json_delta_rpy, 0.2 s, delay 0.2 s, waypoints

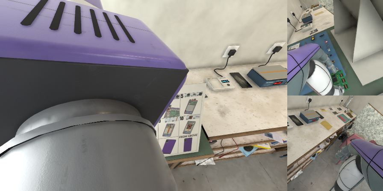R 355 -11 1266, 0 0 -100, 100 0 0, 96, tips 15 -12 123, 21 106 124, 4 106 125, -13 107 122. L -18 453 932, -1 -26 -97, -98 21 -4, 20, tips 15 -22 124, 15 -71 125, 6 -44 69, -10 -41 61. Base. Head 70 50. Camera 66 73 1398, 22 61 -76, 94 -34 0

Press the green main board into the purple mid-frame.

{"right": {"position": {"x": -0.9, "y": 0.0, "z": 0.8}}, "left": {"position": {"x": -67.4, "y": -36.7, "z": -4.1}, "rotation": {"roll": 0.3, "pitch": 1.7, "yaw": -0.1}, "grip": 0.06, "thumb": {"thumb_x": 0.1, "thumb_y": -3.3, "thumb_z": -1.2}, "index": {"index_x": 0.2, "index_y": 2.8, "index_z": -0.5}, "middle": {"middle_x": -0.1, "middle_y": 0.1, "middle_z": 0.5}, "ring": {"ring_x": 0.0, "ring_y": 0.0, "ring_z": -0.1}}, "base": {"forward": 0.3, "left": 0.4, "turn_left": 0.0}, "head": {"pan": -0.6, "tilt": -0.1}}
